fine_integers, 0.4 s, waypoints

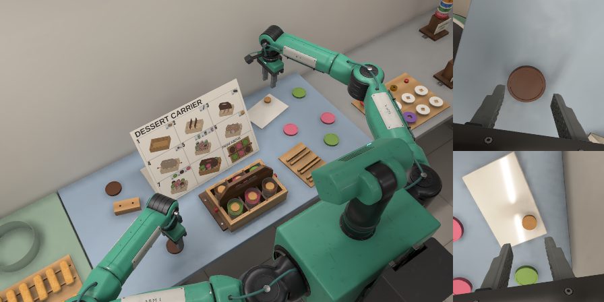R 786 -301 125, -2 0 -100, 100 0 -2, 42. L 432 334 52, 1 0 -100, 96 27 1, 61. Base. Camera -158 456 1280, 52 -30 -80, -53 -84 -3
78604,-30106,12461,-22145,-22138,177,4228,43177,33389,5188,18943,24928,36,6094,0,0,0

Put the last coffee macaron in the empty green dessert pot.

78735,-30070,2571,-22106,-22201,168,4228,43180,33401,5178,18943,24929,26,6094,23,-22,3
